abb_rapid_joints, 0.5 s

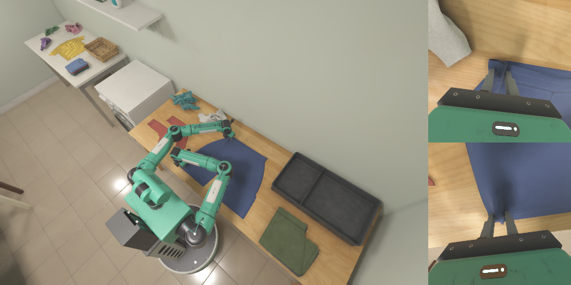R joints 87 -16 -98 92 -93 83 -72, 355 234 15, 0 0 -100, 1 -100 0, 24. L joints 83 17 -87 59 77 -80 43, 783 117 16, 17 0 -98, 0 -100 1, 25. Torso joints 529. Base. Camera 84 -484 1415, 35 40 -84, 66 -75 -8
T_ROB_R: MoveAbsJ [87.2,-15.8,-97.5,92.1,-92.8,83.4,-72.0], vmax, fine, tool0;
T_ROB_R: g_MoveTo 24.4;
T_ROB_L: MoveAbsJ [83.2,17.1,-87.3,59.0,77.3,-79.6,42.7], vmax, fine, tool0;
T_ROB_L: g_MoveTo 24.6;
Set_torso [528.9];
Set_base [0.0,0.0,0.0];

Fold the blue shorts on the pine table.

T_ROB_R: MoveAbsJ [87.2,-14.9,-97.8,93.4,-93.1,83.1,-71.7], vmax, fine, tool0;
T_ROB_R: g_MoveTo 11.4;
T_ROB_L: MoveAbsJ [83.0,16.3,-87.3,58.5,77.1,-79.5,43.0], vmax, fine, tool0;
T_ROB_L: g_MoveTo 11.7;
